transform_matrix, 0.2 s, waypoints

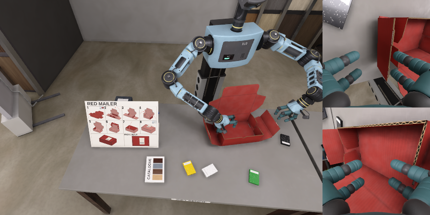R 466 -102 89, 4 69 -72, -2 -72 -69, 44, tips 19 -30 114, 19 30 114, -19 30 114, -19 -30 114. L 474 212 124, -2 -48 -88, -3 -88 48, 54, tips 19 35 118, 19 -35 118, -19 -35 118, -19 35 117. Base. Camera 1011 -606 986, -65 10 -75, 16 99 -1
right matrix: 0.999 -0.024 0.038 0.466 -0.044 -0.724 0.689 -0.102 0.011 -0.690 -0.724 0.089; gripper: 0.044; thumb: 0.019 -0.030 0.114; index: 0.019 0.030 0.114; middle: -0.019 0.030 0.114; ring: -0.019 -0.030 0.114
left matrix: 0.999 -0.032 -0.024 0.474 -0.040 -0.877 -0.478 0.212 -0.006 0.479 -0.878 0.124; gripper: 0.054; thumb: 0.019 0.035 0.118; index: 0.019 -0.035 0.118; middle: -0.019 -0.035 0.118; ring: -0.019 0.035 0.117
base: 0.000 0.000 0.000

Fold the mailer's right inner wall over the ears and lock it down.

right matrix: 0.999 -0.031 0.026 0.466 -0.040 -0.705 0.708 -0.100 -0.004 -0.708 -0.706 0.082; gripper: 0.049; index: 0.019 0.040 0.117; middle: -0.019 0.031 0.114; ring: -0.019 -0.030 0.113
left matrix: 0.999 -0.025 -0.034 0.476 -0.041 -0.729 -0.683 0.212 -0.008 0.684 -0.729 0.081; middle: -0.019 -0.035 0.117; ring: -0.019 0.035 0.118
